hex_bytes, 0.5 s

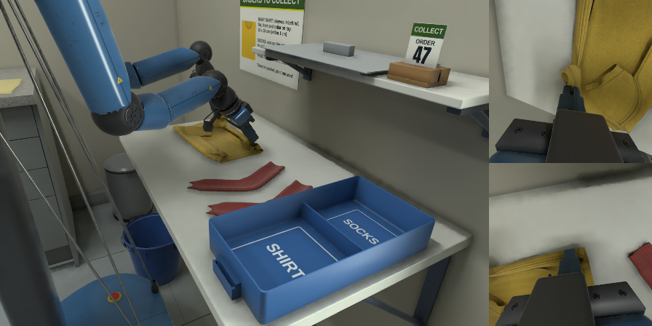R 31 393 987, 50 81 30, 51 0 -86, 0. L -88 377 1167, 23 96 14, -83 27 -49, 4. Base. Camera 1257, 1 44 90, 100 -1 0

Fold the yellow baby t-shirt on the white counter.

7C38097D17F68CC7F8F7E80988A7DD8B07D680CF08800800800
